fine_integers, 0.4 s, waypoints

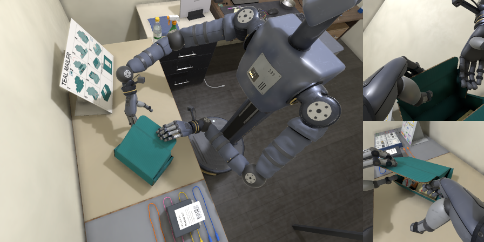R 574 -114 955, -50 42 -76, 72 69 -9, 83, tips 15 -2 124, 21 96 125, 4 97 126, -12 96 122, -27 95 107. L 544 2 999, 95 -3 -32, -32 1 -95, 33, tips 15 -22 125, 21 -71 126, 4 -71 125, -12 -71 121, -28 -74 109. Base. Camera 669 267 1747, -28 -35 -90, -90 42 12
57387,-11373,95491,-9981,-22383,-2510,8350,1473,-238,12396,2147,9573,12519,385,9652,12572,-1238,9643,12177,-2748,9542,10683,54350,186,99866,-14320,14720,-10539,3325,1549,-2241,12455,2079,-7077,12607,406,-7057,12522,-1239,-7133,12146,-2754,-7361,10884,0,0,0

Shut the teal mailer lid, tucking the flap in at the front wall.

57398,-11348,95506,-9973,-22391,-2509,8345,1479,-248,12394,2153,9572,12518,395,9696,12572,-1241,9639,12181,-2848,9690,10610,55323,957,100168,-14797,14953,-10490,3200,1550,-2254,12456,2077,-6773,12495,403,-7131,12534,-1234,-7198,12127,-2768,-7363,10883,8,-1,-3
